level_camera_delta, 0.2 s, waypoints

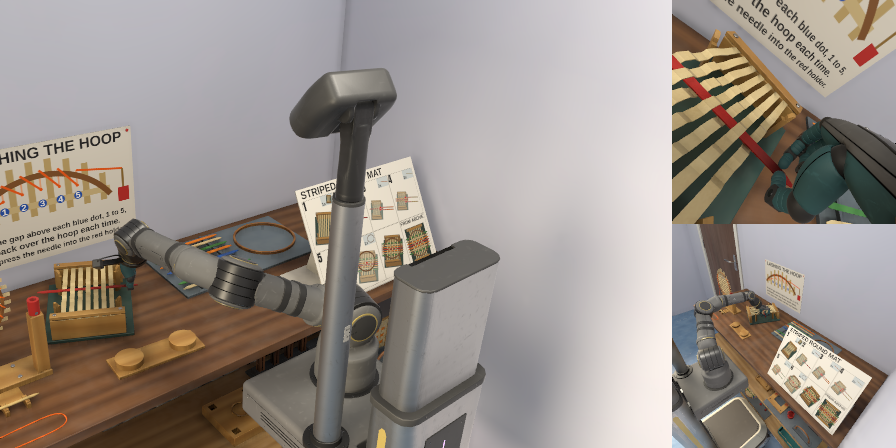R -414 931 1405, 0 100 0, -29 0 96, 0, tips 14 29 91, 15 47 92, 5 36 56. Base. Camera 990, 4 46 89, 100 -8 0

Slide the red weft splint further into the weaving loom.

R500497500500500500501t500499500i500501500m500500500 B500500500
